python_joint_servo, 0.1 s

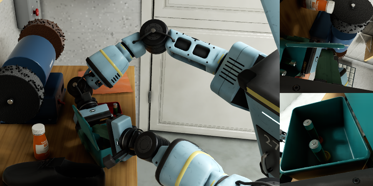R joints -36 125 20 73 6 78 -123, 500 -379 27, -3 86 -50, 100 4 0, 98. L joints 114 -7 -95 71 -130 10 -48, 548 -299 145, 33 -92 -21, 7 -20 98, 0. Torso joints 428. Camera 854 516 758, -41 -76 -50, -89 46 2
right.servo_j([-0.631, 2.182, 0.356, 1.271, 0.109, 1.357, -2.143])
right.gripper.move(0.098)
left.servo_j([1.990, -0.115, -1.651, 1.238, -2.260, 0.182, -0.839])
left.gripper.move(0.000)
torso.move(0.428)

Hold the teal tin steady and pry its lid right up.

right.servo_j([-0.643, 2.184, 0.358, 1.265, 0.108, 1.360, -2.153])
right.gripper.move(0.088)
left.servo_j([1.991, -0.116, -1.652, 1.236, -2.259, 0.183, -0.839])
